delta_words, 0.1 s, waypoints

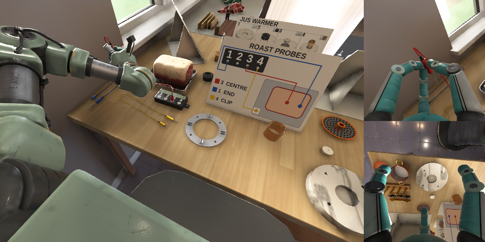R 520 294 21, 0 100 0, -64 0 77, 142, tips 0 -82 147, 71 41 147, -71 41 147. L -274 310 608, -60 -4 80, 80 0 60, 8, tips 0 15 147, 7 -7 145, -8 -7 144. Base. Head 25 51. Camera 1417, 0 78 63, 100 0 0

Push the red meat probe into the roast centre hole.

R left 1 tipaway 0 L right 0 tipright 1 close 8t500495498i499503499m501503499 B497556412
